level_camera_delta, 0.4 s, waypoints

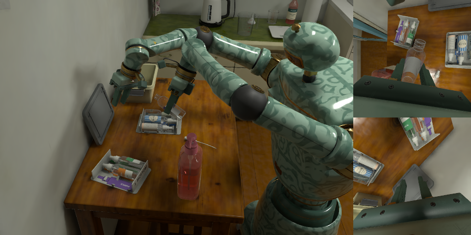R -202 649 948, -37 93 -5, -59 -27 -76, 31. L -16 628 878, -38 90 -22, 25 33 91, 37. Base. Camera 1618, 1 60 80, 100 -1 0

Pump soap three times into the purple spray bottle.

R500500500500500500500 L500500499500500501495 B530549523
